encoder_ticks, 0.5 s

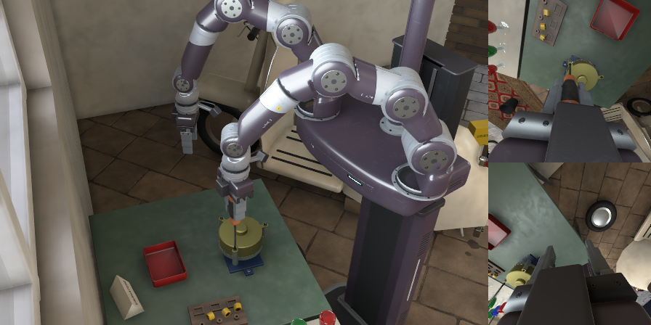R joints 41 30 26 101 0 23 0, 341 -431 202, 0 0 -100, -66 -75 0, 60. L joints -36 32 25 83 1 39 32, 416 -70 246, 0 -1 -100, -6 -100 1, 30. Torso joints 841. Base. Camera 979 790 1246, -44 -64 -63, -83 56 0
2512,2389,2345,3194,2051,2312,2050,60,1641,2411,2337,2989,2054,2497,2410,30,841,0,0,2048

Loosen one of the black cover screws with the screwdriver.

2512,2388,2345,3194,2051,2312,2050,60,1640,2411,2340,2992,2054,2495,3120,20,841,0,0,2048
